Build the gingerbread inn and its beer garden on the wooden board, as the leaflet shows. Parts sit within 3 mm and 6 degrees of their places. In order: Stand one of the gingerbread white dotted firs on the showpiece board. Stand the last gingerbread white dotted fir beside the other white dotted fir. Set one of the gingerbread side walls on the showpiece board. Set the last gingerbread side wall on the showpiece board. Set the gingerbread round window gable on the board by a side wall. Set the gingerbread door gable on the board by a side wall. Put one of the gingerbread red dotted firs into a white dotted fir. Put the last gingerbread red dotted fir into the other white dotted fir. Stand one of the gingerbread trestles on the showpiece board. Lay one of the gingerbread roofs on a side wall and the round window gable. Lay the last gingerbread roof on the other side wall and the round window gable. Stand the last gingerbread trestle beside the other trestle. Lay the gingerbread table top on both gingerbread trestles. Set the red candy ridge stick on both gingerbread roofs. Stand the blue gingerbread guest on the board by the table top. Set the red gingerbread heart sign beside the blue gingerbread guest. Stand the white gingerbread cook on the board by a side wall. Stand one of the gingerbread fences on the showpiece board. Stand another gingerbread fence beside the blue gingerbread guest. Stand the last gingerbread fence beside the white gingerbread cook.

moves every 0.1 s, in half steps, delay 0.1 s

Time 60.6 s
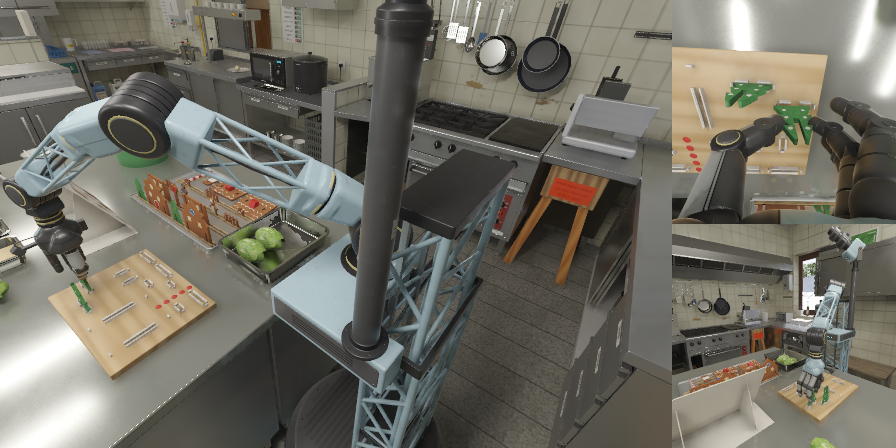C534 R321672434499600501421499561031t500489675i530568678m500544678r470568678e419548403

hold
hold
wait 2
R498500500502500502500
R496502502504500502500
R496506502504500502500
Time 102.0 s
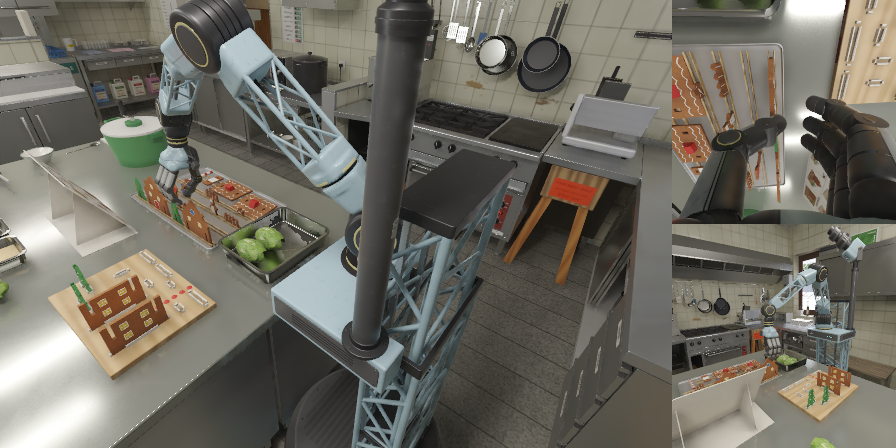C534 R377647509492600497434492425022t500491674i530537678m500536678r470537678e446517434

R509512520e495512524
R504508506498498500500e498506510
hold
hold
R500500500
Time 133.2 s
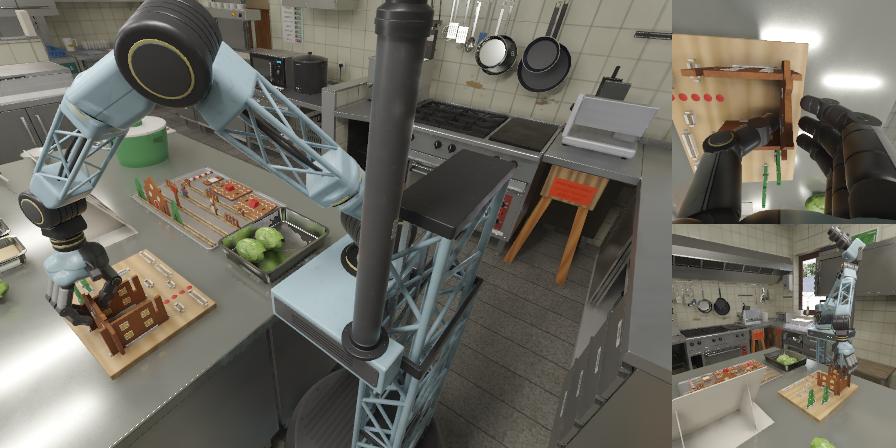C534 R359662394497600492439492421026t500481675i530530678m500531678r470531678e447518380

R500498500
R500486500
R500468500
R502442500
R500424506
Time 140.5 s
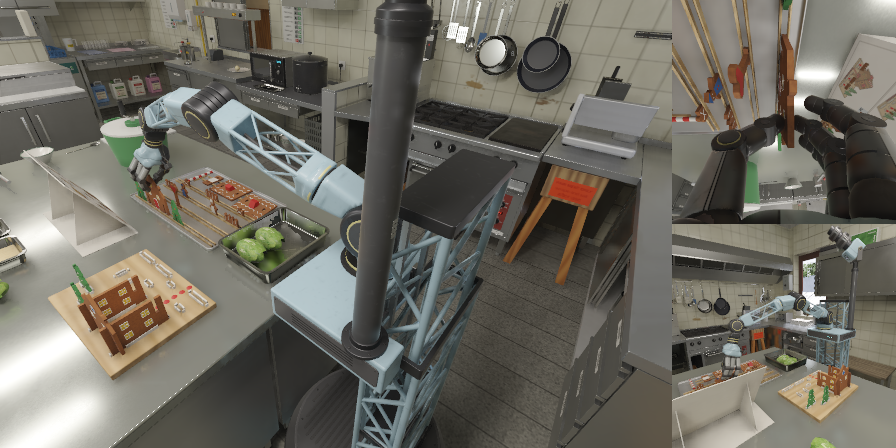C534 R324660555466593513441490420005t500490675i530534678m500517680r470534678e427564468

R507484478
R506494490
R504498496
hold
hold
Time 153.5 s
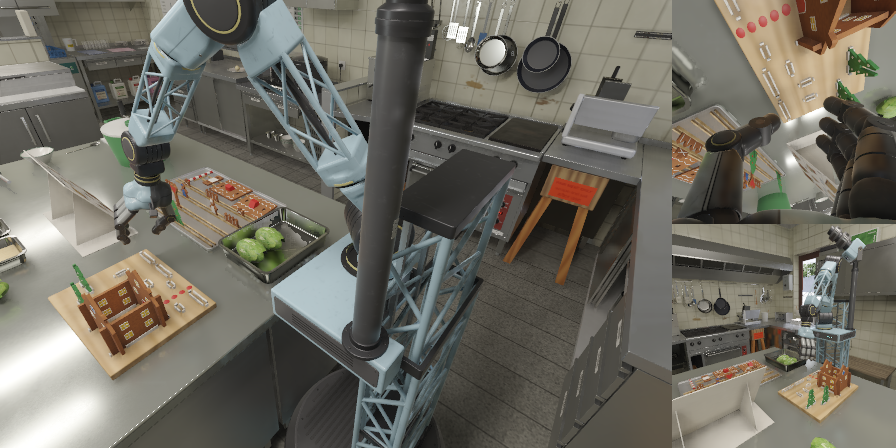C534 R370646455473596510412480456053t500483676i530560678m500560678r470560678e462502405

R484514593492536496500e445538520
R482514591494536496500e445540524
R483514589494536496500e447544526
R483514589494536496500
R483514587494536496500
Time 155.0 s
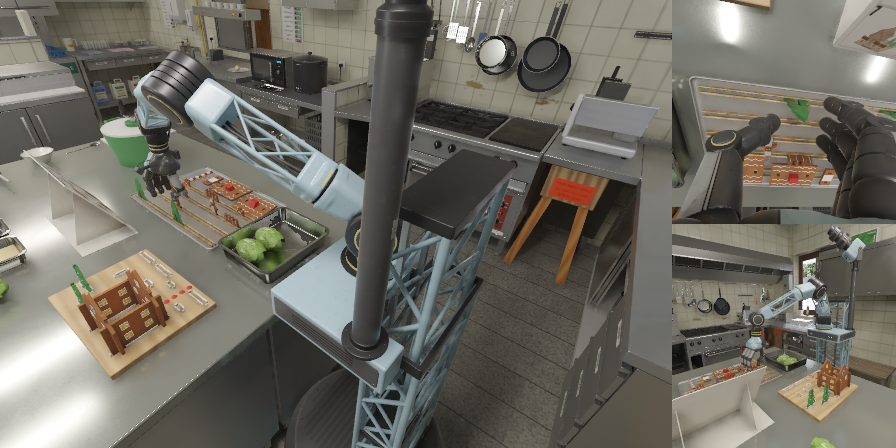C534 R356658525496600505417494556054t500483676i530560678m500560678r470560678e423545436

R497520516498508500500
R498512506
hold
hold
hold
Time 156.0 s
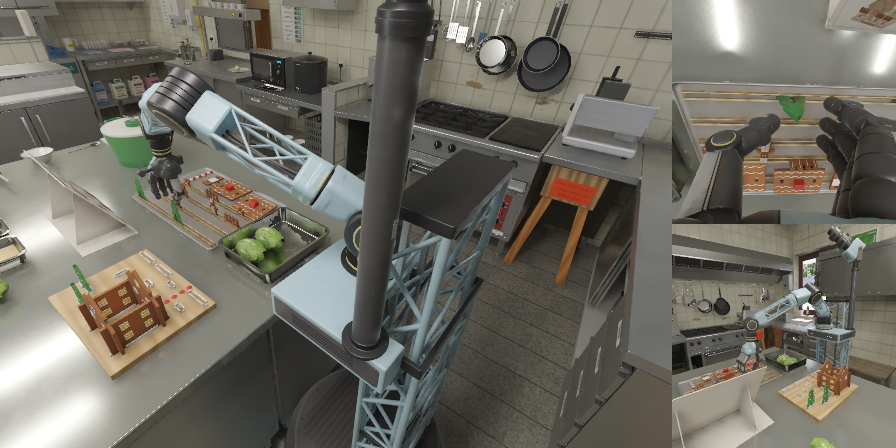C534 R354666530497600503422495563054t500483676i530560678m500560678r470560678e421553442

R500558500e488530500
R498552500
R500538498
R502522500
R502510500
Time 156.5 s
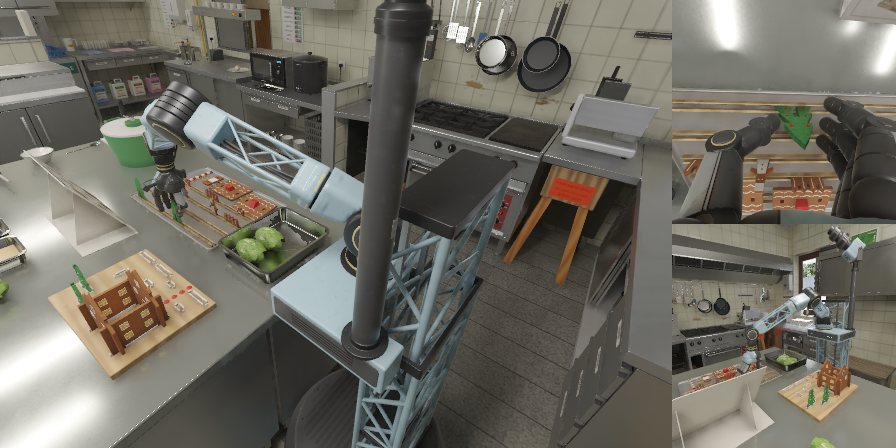C534 R354679530497600503422496563054t500483676i530560678m500560678r470560678e418560443

R500504500
hold
hold
Rt500510497m500490500
hold
Rt500509497m500490500
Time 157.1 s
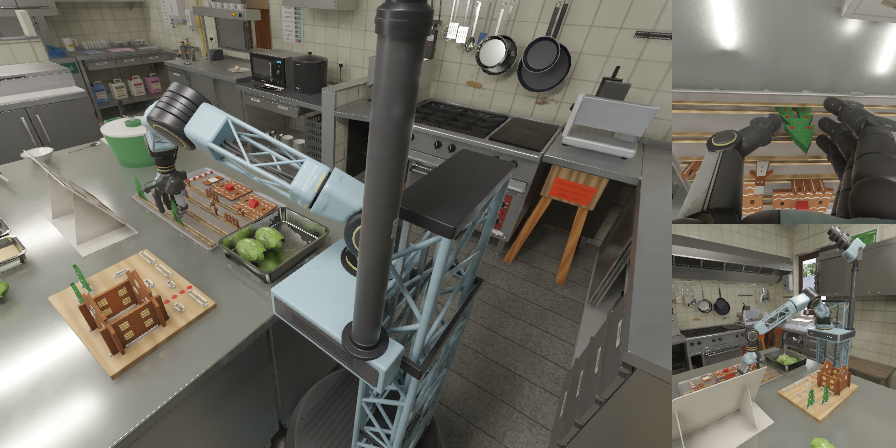C534 R354680530497600503422495563046t500487675i530560678m500556678r470560678e418561443

Rm500491500
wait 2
Rt500502499m500494500
Rt500502500m500491500
Rm500491499
Rt500503500m500491499
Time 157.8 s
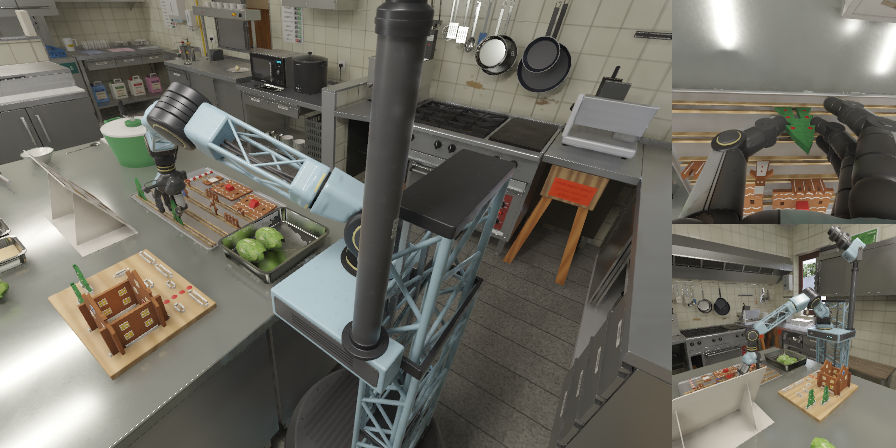C534 R354680530497600503422495563031t500492673i530560678m500546678r470560678e418561443

hold
Rt500505499m500491499
hold
R500492500
R500480500
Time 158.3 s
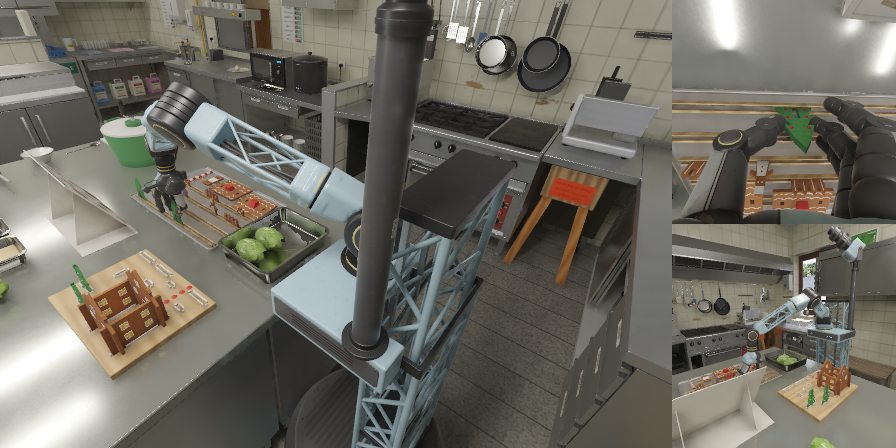C534 R354680530497600503422495563030t500492675i530560678m500545678r470560678e418561443

R500466496502498500500
R498460490502496500500
R495464486500494500500
R498476488500494500500
R500490492
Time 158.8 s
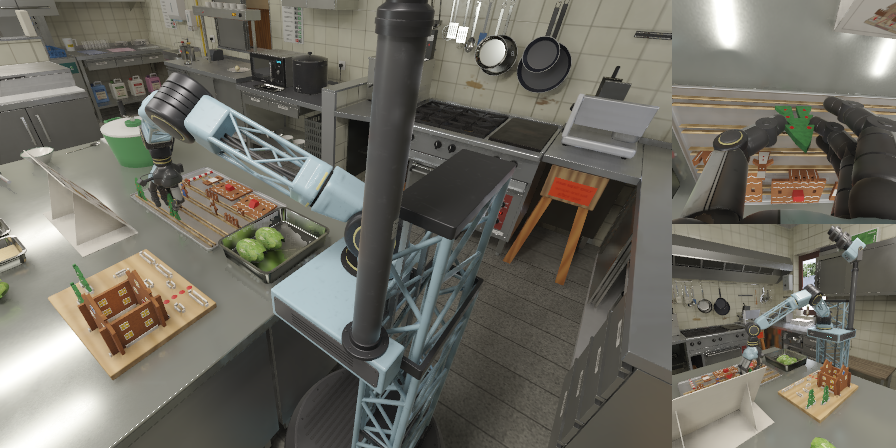C534 R353672528496600504420495560030t500492675i530560678m500545678r470560678e419555441

hold
hold
hold
R495490486498494500500
R493480468498486500500e501486478
R488472446500476498500e502476462
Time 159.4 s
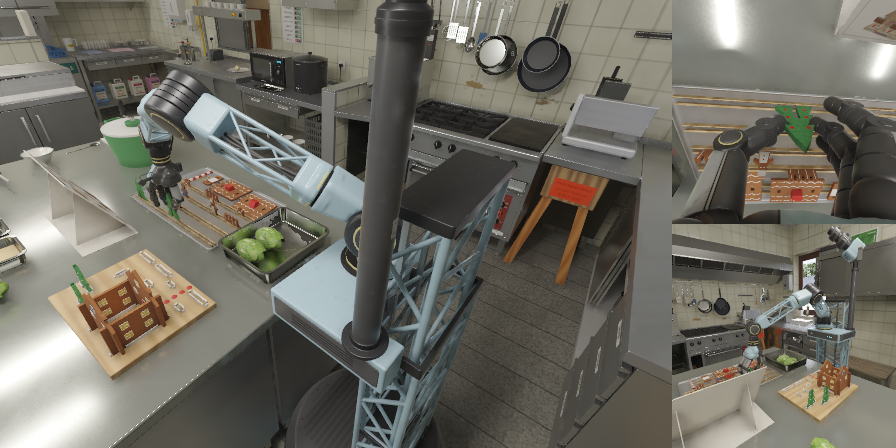C534 R353670526496600503419495558030t500492675i530560678m500545678r470560678e420553440

R483472425500470498500
R479472417500466498500
R481478413500464498500
R479482413500462498500
R479482413500462498500e510474454
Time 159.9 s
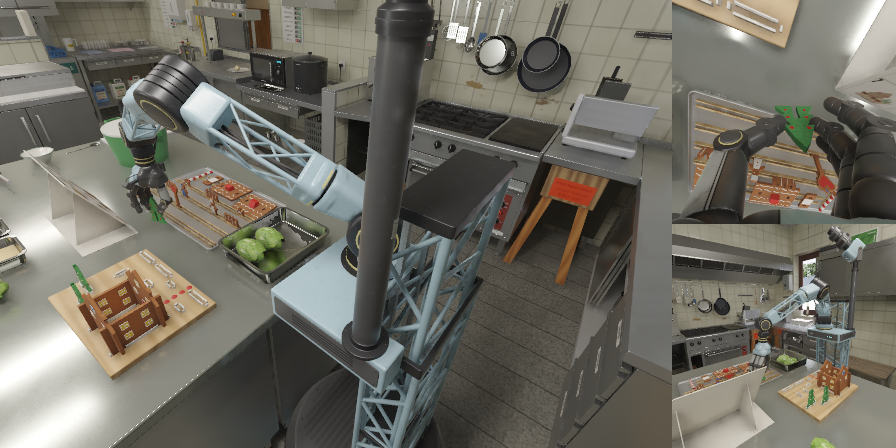C534 R348663507496600502406496533030t500492675i530560678m500545678r470560678e422544428

R479480413500464498500e510476454
R480482411500464498500e510476458
R481482413500464498500e510476462
R481482415500464498500e511478464
R481482415498462498500e513480463
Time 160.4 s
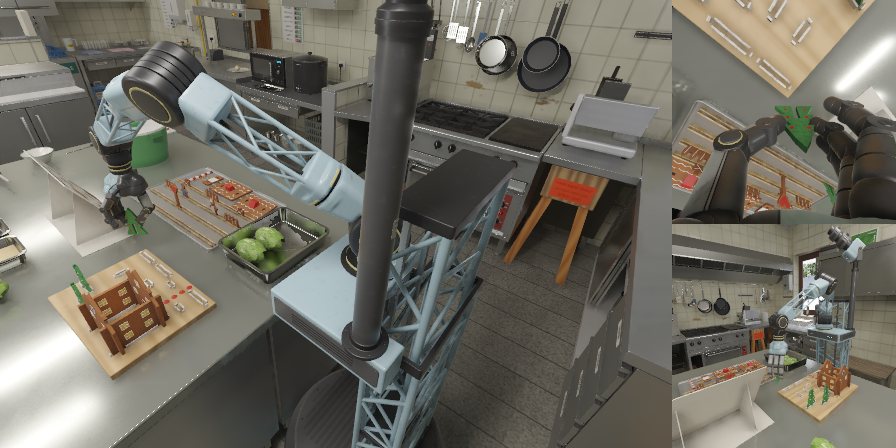C534 R343659482497600502400497498030t500492675i530560678m500545678r470560678e426537416

R481482415498462498500e513484465
R481482413500464500500
R481482413500464500500
R481482415500464498500
R481482415498464498500
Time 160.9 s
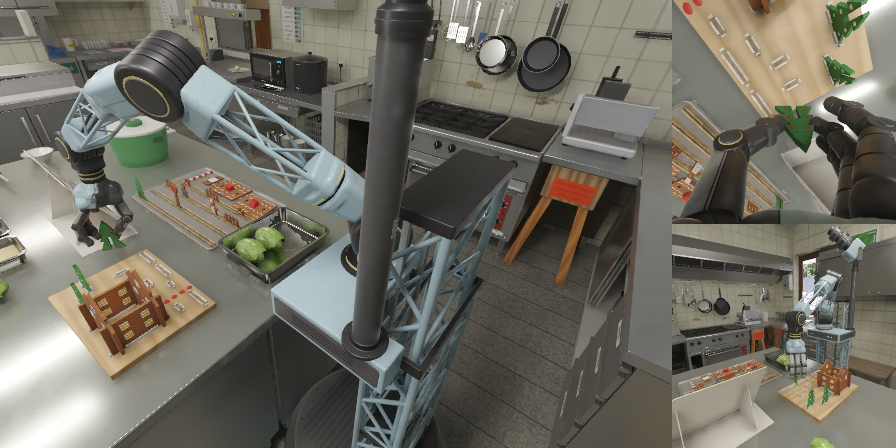C534 R338654458497600501407498463030t500492675i530560678m500545678r470560678e429532407

R481482415498464498500e507494468
R481482415500464498500
R481484417500464500500
R483488423500466500500
R487494434500472498500
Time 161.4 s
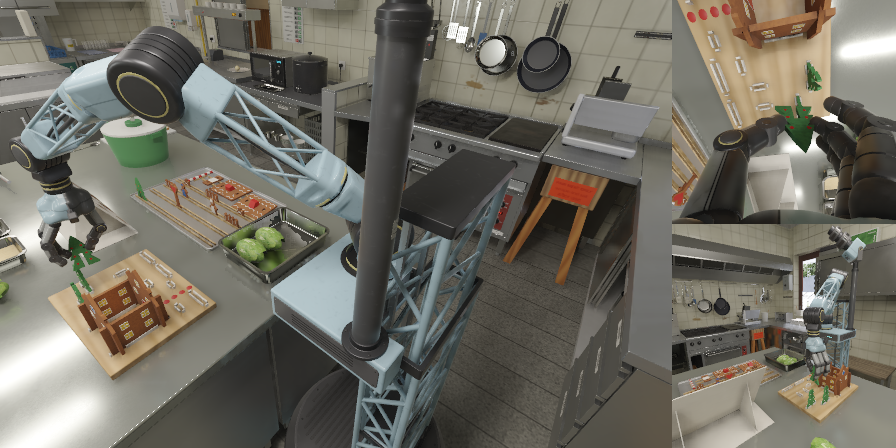C534 R332649435499600500425499433030t500492675i530560678m500545678r470560678e432530399

R488504446500478498500
R493516468498486500500
R498518488
R500512498
R500504498500500500500
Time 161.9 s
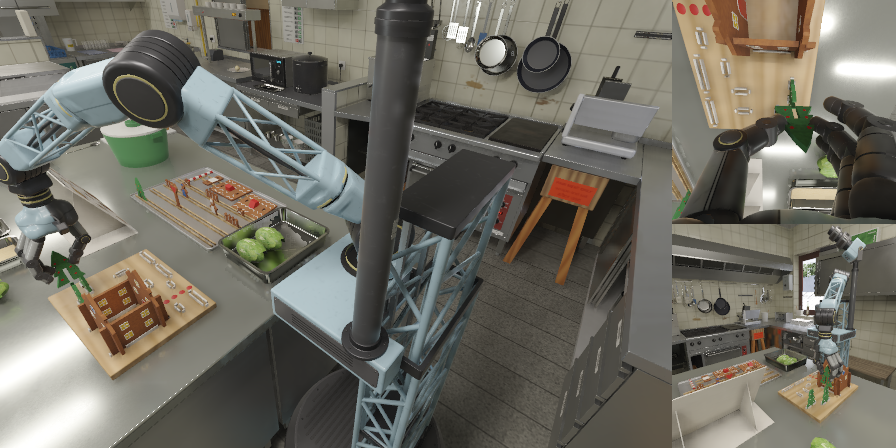C534 R330651423499600500438499421030t500492675i530560678m500545678r470560678e431531396

hold
hold
hold
hold
hold
R502502502498498502500
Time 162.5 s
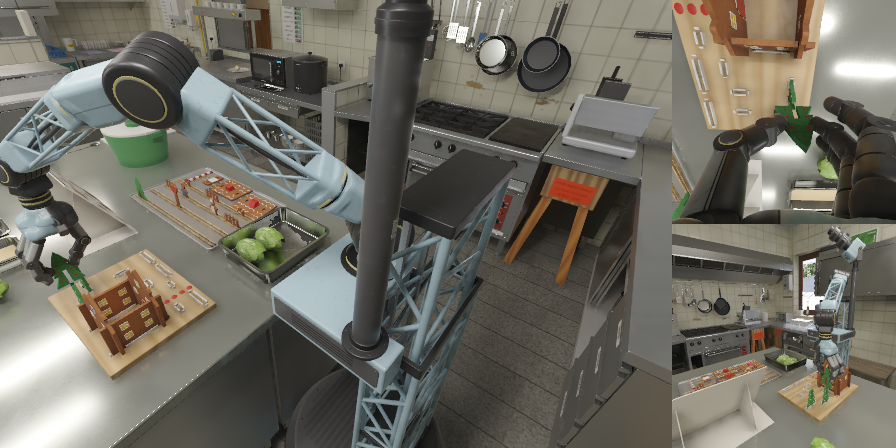C534 R330651423499600500438499421030t500492675i530560678m500545678r470560678e431531396

R504504502496498504500
R504506504494500504500
R502508502
R500512502498500502500
R500514500
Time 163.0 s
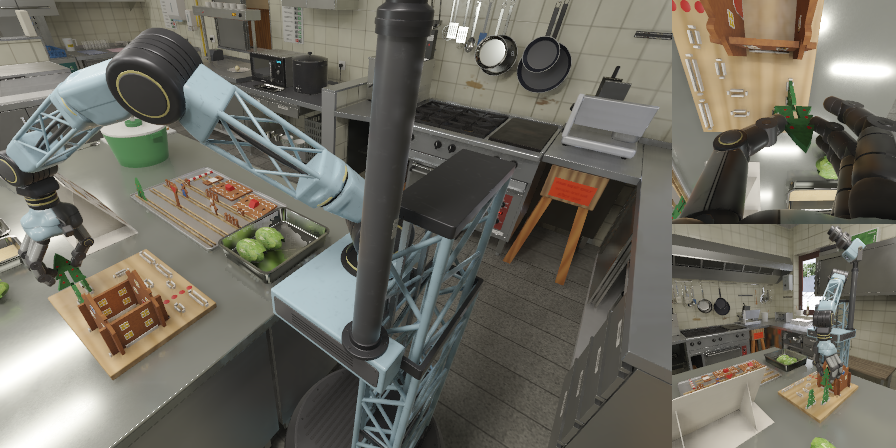C534 R330653423497600496439495421030t500492675i530560678m500545678r470560678e431530398

hold
hold
hold
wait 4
R500508500
R500518500e492510496
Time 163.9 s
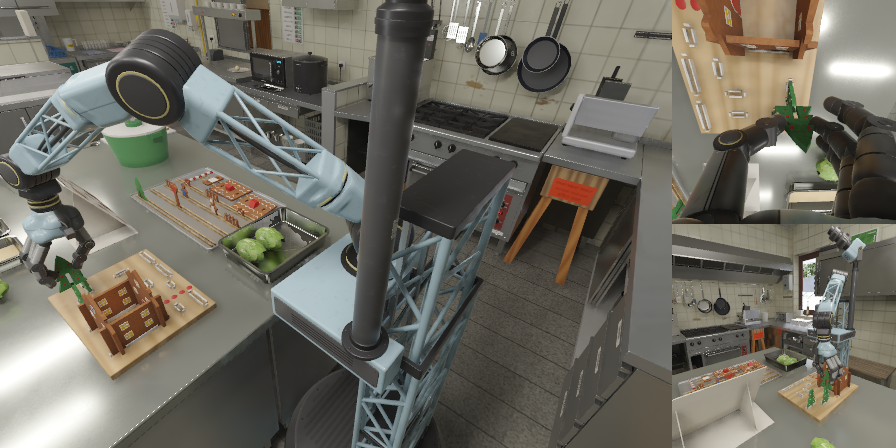C534 R330655423496600496439495421030t500492675i530560678m500545678r470560678e431530398

R500530500e488516496
R500538500e488518498
R502536502e488516500
R502528502e490512500
R500520500
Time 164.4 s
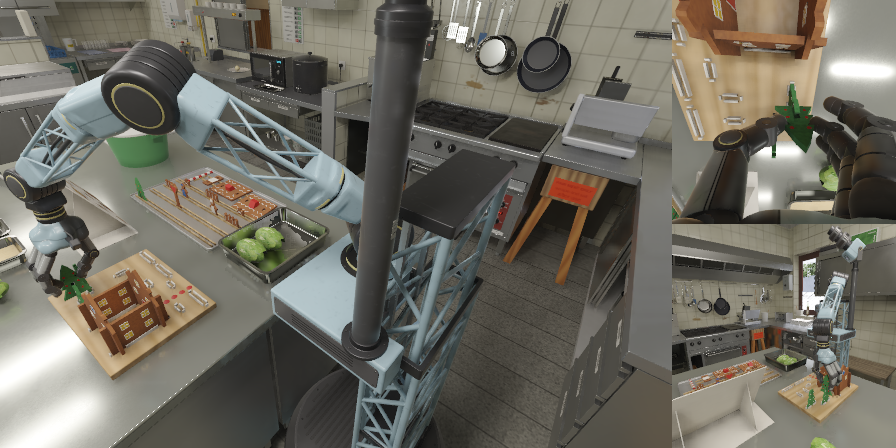C534 R330664423497600496439495421030t500492675i530560678m500545678r470560678e428534398

R500516500
R500508500
hold
hold
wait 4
R502508500
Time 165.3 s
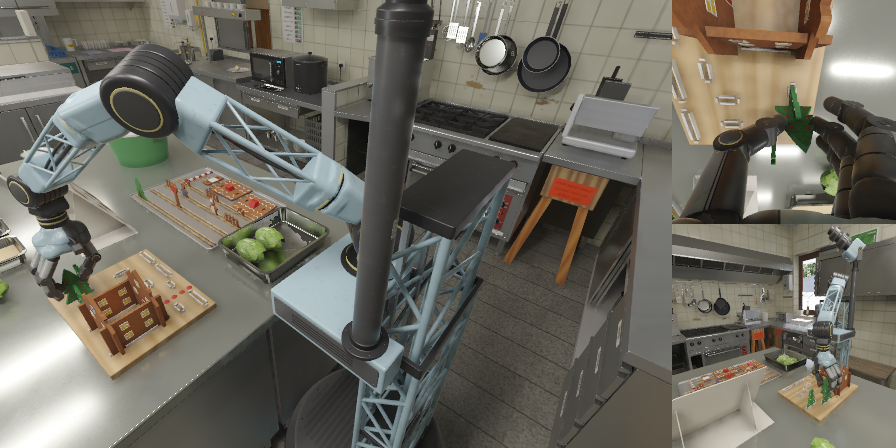C534 R330666423496600496439495421030t500492675i530560678m500545678r470560678e427536398

R502516500
R500526500
R500532502
R500532502
R500526500
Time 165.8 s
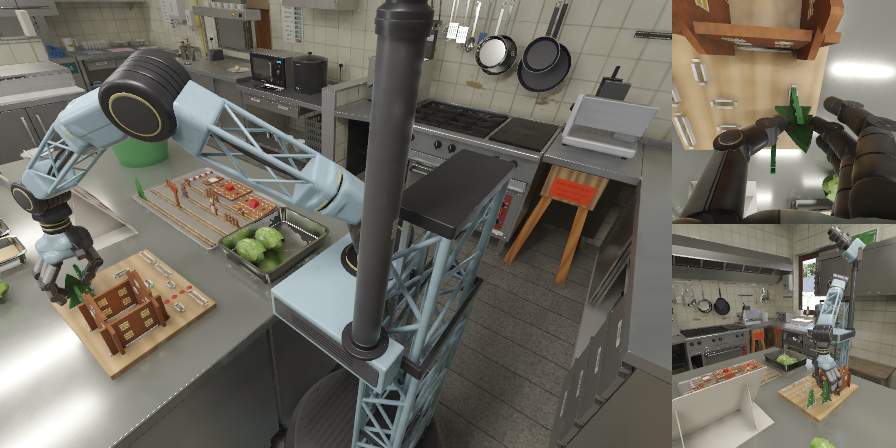C534 R330672423497600496439495421030t500492675i530560678m500545678r470560678e425538398

R500518498
R502514500
hold
hold
R500502500t500502497m500499500
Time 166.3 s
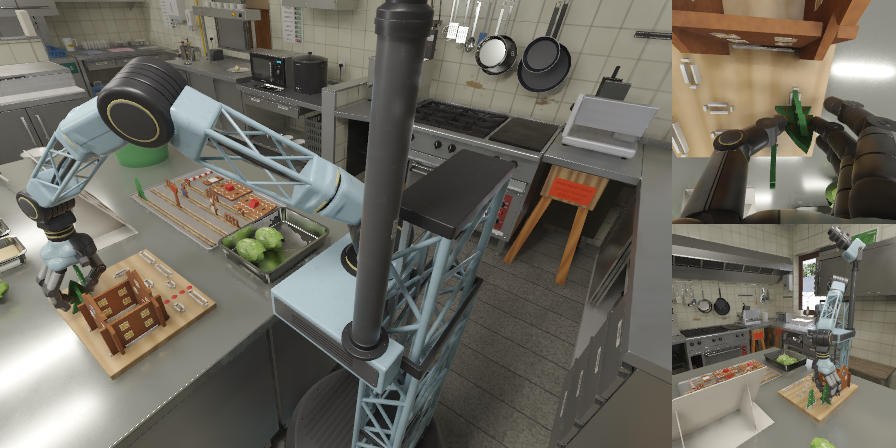C534 R330676423496600496439495421030t500492675i530560678m500545678r470560678e424541399

Rt500501496m500498499
Rt500500496m500497499
Rt500501497m500495499
Rt500502498m500494499
Rt500504500m500493500
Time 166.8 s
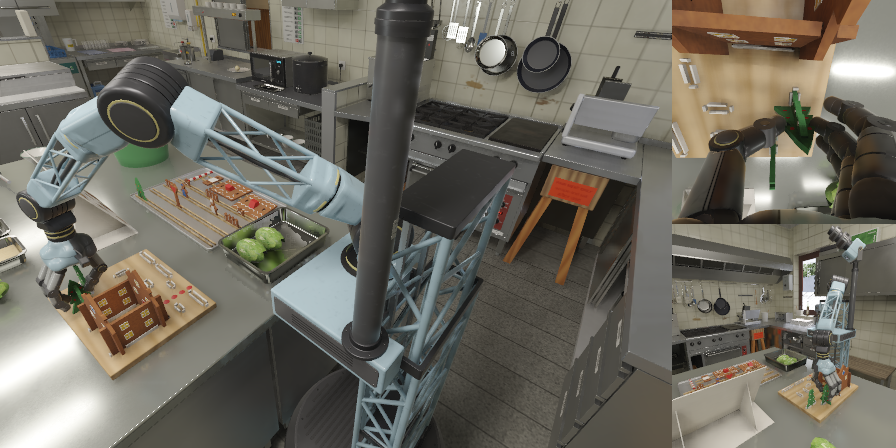C534 R330677423496600496439495421031t500491672i530560678m500546678r470560678e424541399

Rt500493504m500510500
Rt500492505
Rt500489505m500510500
Rt500494503m500510500
Rt500499500
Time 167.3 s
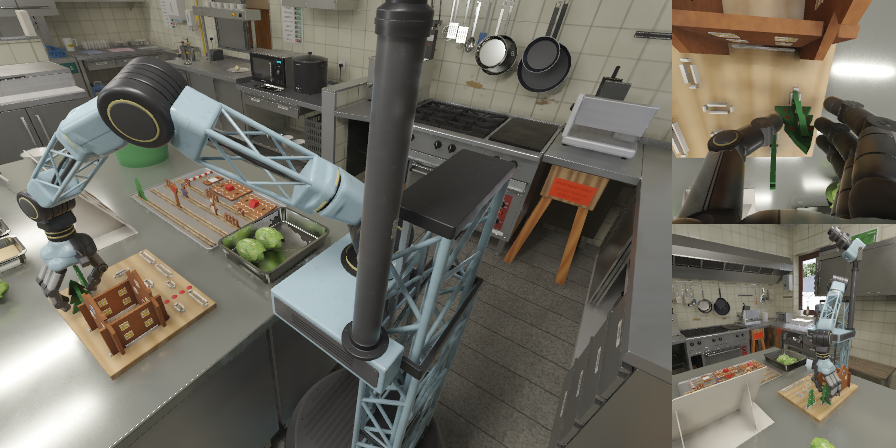C534 R330677423496600496439495421046t500485676i530560678m500554678r470560678e424541399

Rt500502499
Rt500503499m500501500
hold
hold
hold
R502484500
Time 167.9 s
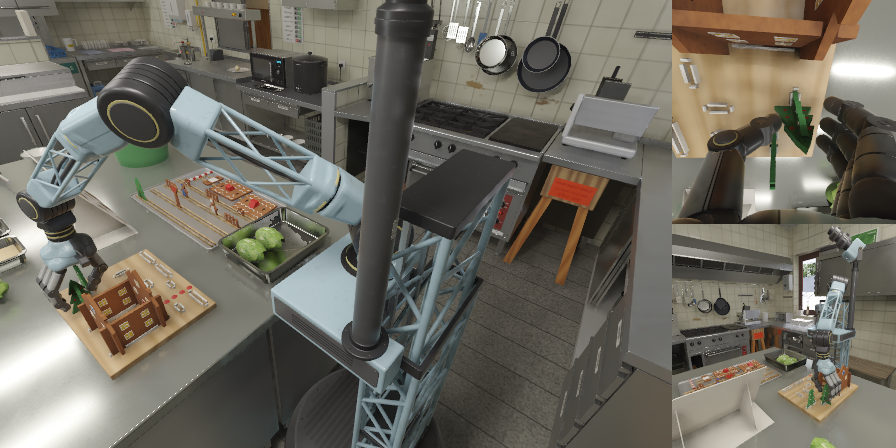C534 R330677423496600496439495421052t500485676i530560678m500560678r470560678e424541399

R502464500e510484494
R500436500e520472493
R500414500e526462495
R500400502e532456497
R500392500e532456499
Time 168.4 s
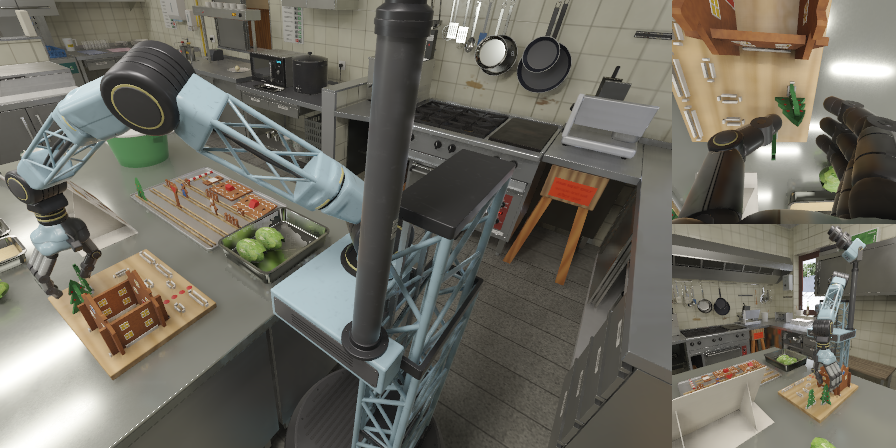C534 R330661423496600496439495421052t500485676i530560678m500560678r470560678e428535397

R500392500e532460501
R500392502e532464501
R500394508498504500500e528468505
R495398520498508502500
R484420551498516506500
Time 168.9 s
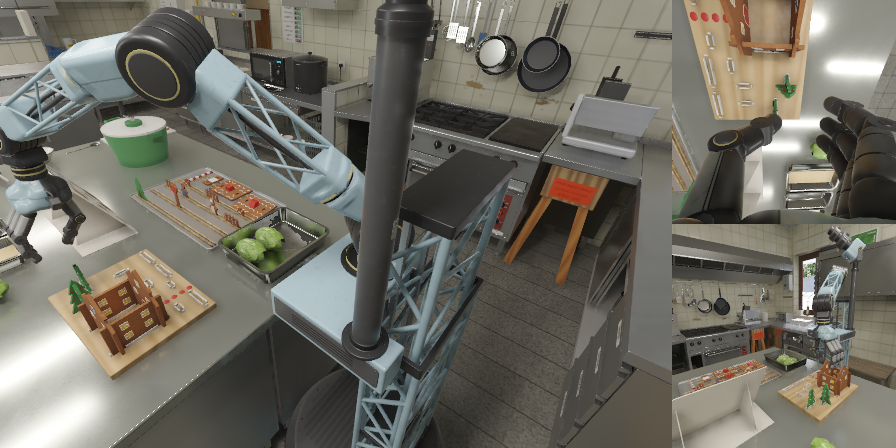C534 R330632424495600496437493422052t500485676i530560678m500560678r470560678e437523398

R473446579498526512500
R468474597499532516500
R468490599499532516500
R470502601499532516500e487512533
R470508605499534518500e485514531
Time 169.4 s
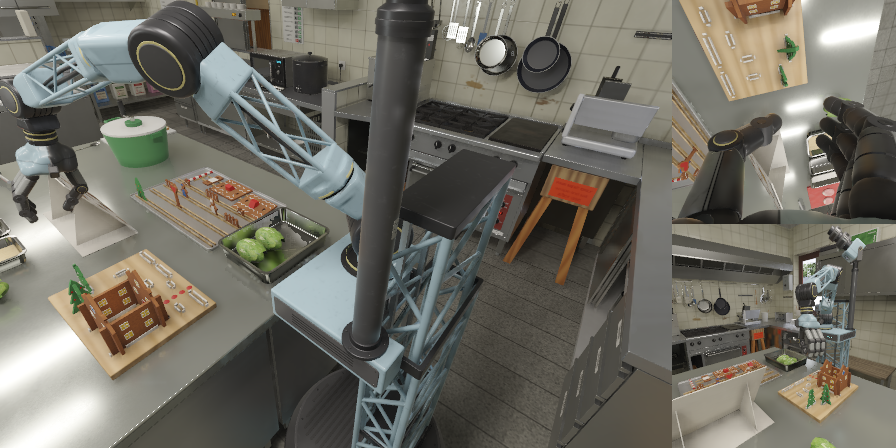C534 R322621447482598497421484441052t500485676i530560678m500560678r470560678e438521407

R472512605499534518500e485516535
R474512605499532518500e486518539
R474514605499530518500e486520539
R474514603499530518500
R476512603499532518500
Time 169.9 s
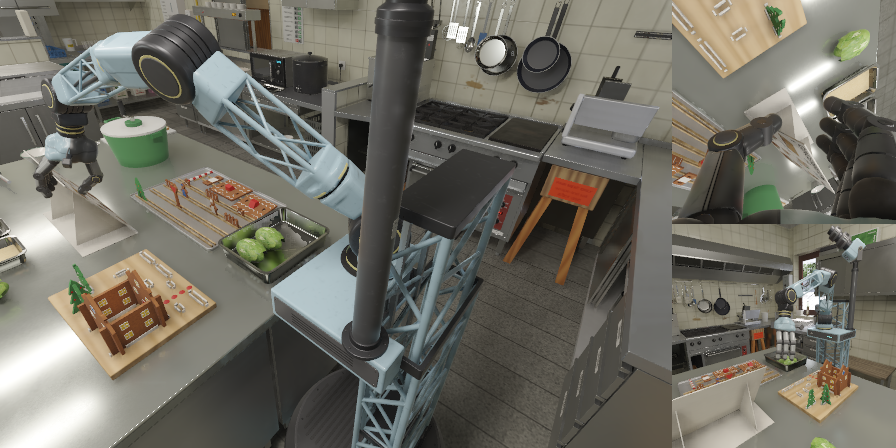C534 R314624476468595503410470467052t500485676i530560678m500560678r470560678e433527416

R478512605499532518500
R480510607501530518500
R482510607501530516500
R482508607501530518500e481534537
R484510607501530518500
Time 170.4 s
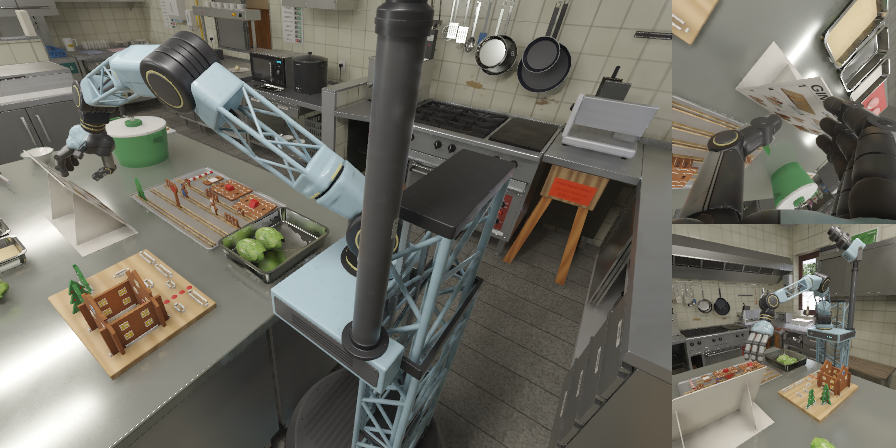C534 R308627504456589513410457495052t500485676i530560678m500560678r470560678e429534429

R484510605499530516500
R486510609499530516500
R488512609501530518500
R490512604501528518500
R492514604501528516500
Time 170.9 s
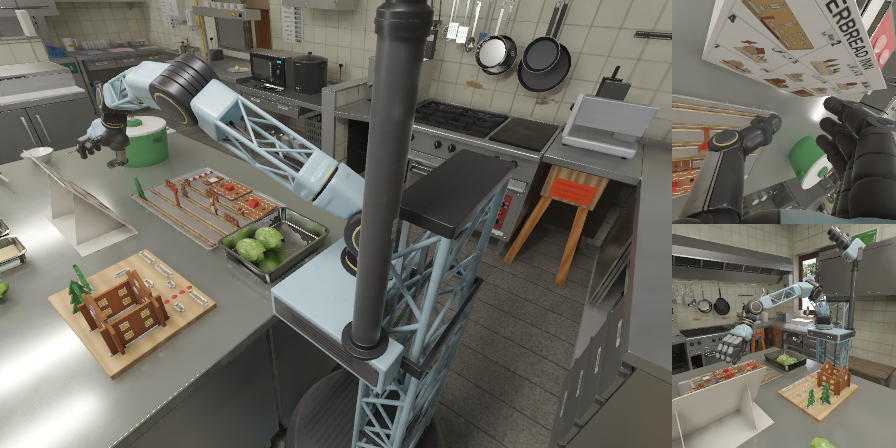C534 R303629534449582525419444520052t500485676i530560678m500560678r470560678e424546441

R492520608501530516500
R494528606501528516500
R496538600501526516500e486572547
R498552592501526514500
R497570576500522512500
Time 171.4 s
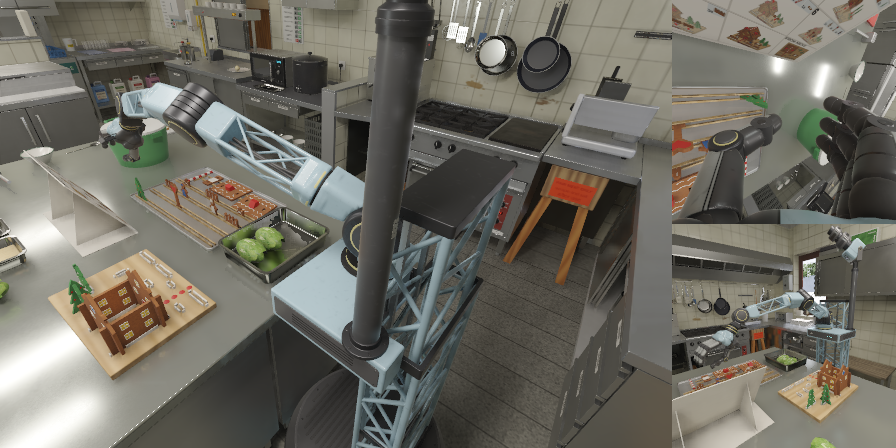C534 R302636562447576538435435540052t500485676i530560678m500560678r470560678e421563455

R498588550500514510500
R501596526502506506500
R500588506
R498572498
R502552500
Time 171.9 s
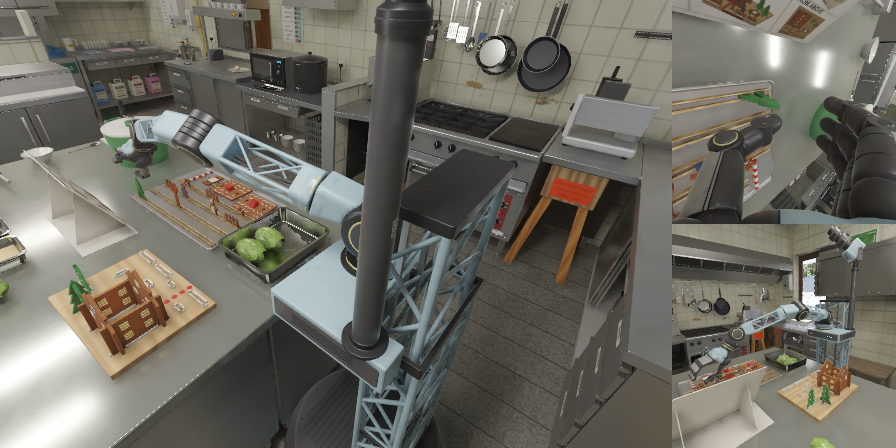C534 R301659571447573542442432545052t500485676i530560678m500560678r470560678e419581463

R502534500
R500516500
R500504500
hold
hold
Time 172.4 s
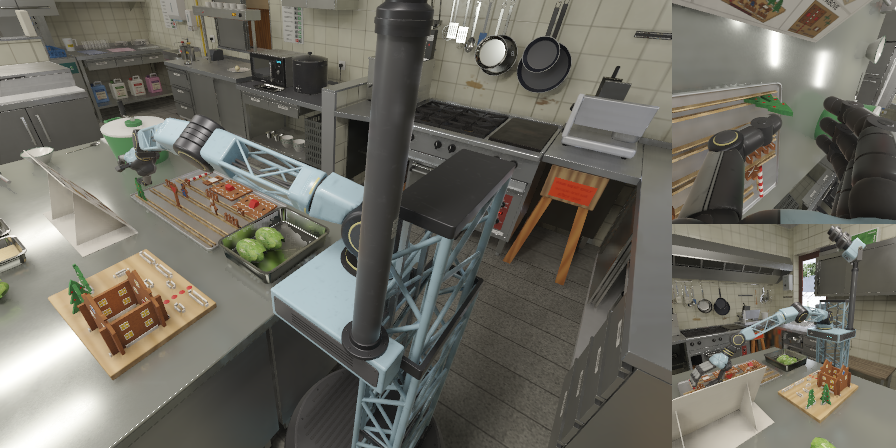C534 R301665572447573543442432545052t500485676i530560678m500560678r470560678e418585464

Rt500512495i500508500m500507500r500507500
Rt500514493i500509499r500508499
Ri500508499m500507499r500507499
Ri500506500m500506500r500506500
Ri500504500
Ri500504500
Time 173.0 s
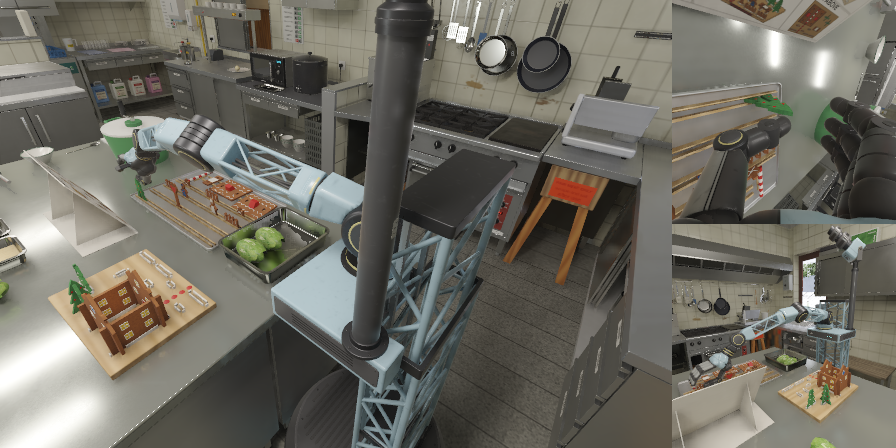C534 R301665572447573543442432545047t500498670i530569678m500568678r470569677e418584464

Ri500504500m500503500r500503500
Rt500501500m500503500r500503500
Ri500503500m500503500r500503500
Ri500502500m500503500r500503500
Rm500503500r500503500
hold
R500502500
R500510500
R502520500
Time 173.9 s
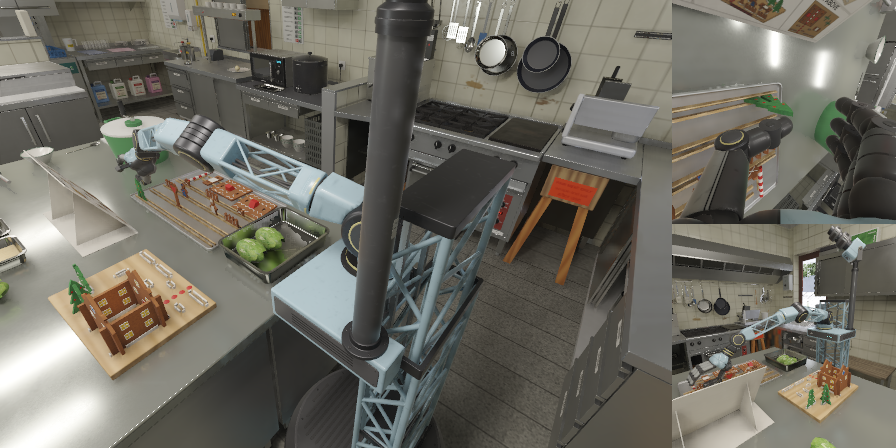C534 R301666571447573543442432545053t500500669i530576678m500576678r470576678e418585464

R502536500
R500548500
R498554500
R498552500
R498542500
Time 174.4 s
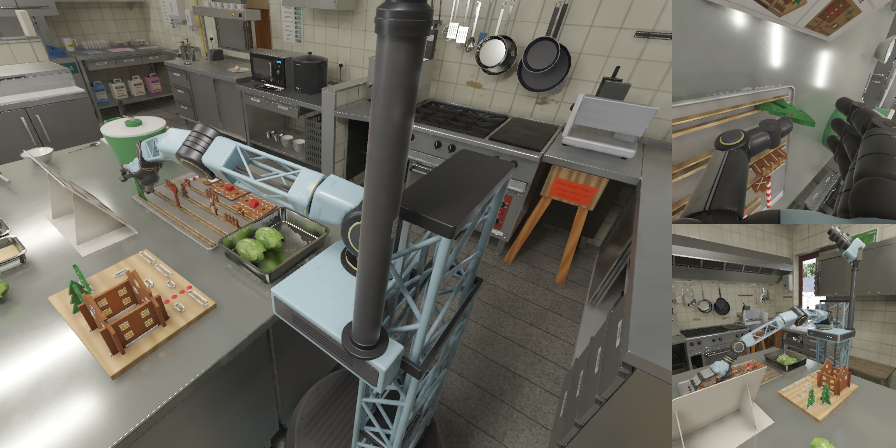C534 R301677572447573543442432545053t500500669i530576678m500576678r470576678e418591465

R498532502
R494512506
R492498506
R494494504
hold
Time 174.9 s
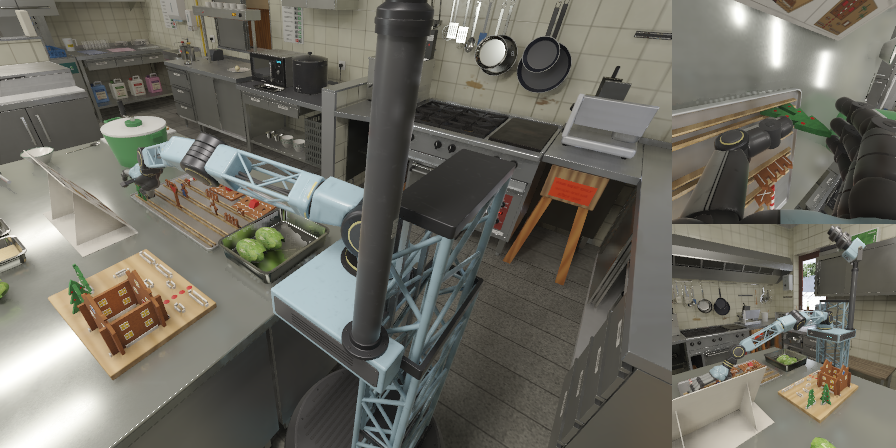C534 R300682573447573543442432545053t500500669i530576678m500576678r470576678e418598467

hold
Rm500494501
Rm500490502
Rm500490502
Rm500490501
Rm500491501
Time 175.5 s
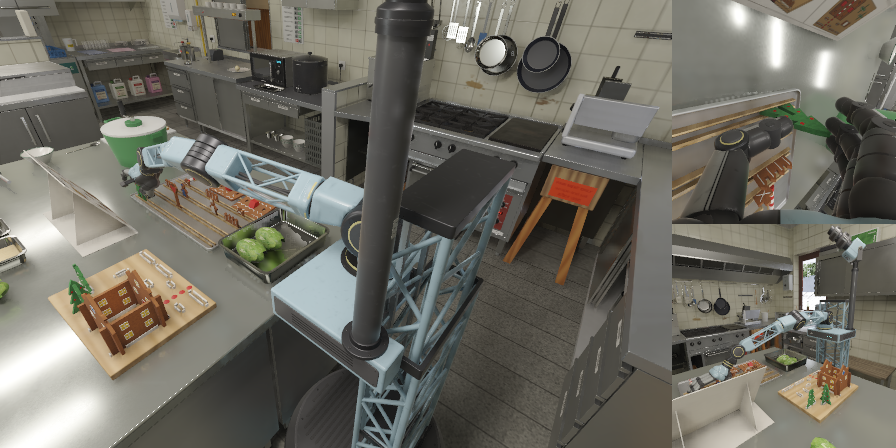C534 R300682573447573543442432545045t500500669i530576678m500568680r470576678e418598468

Rm500492500
Rm500494500
Rm500495500
Rm500494500
Rt500499501m500493500
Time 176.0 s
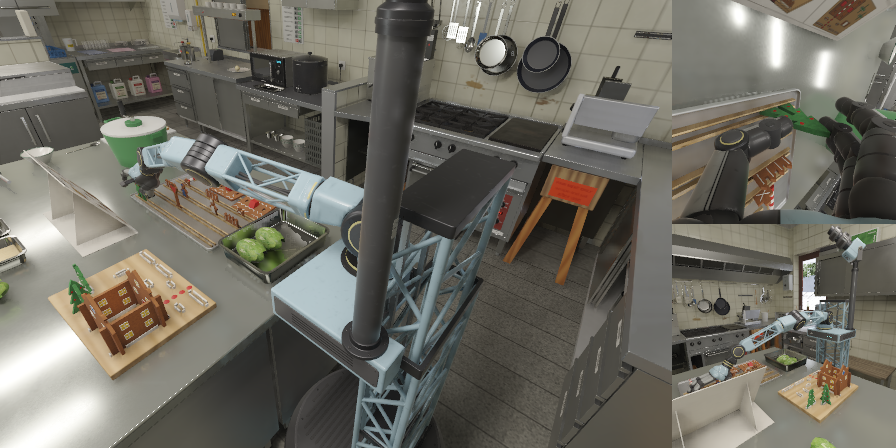C534 R300682573447573543442432545036t500499670i530576678m500559680r470576678e418598468

Rt500498502
Rt500497503
Rt500496503
hold
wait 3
R500494502
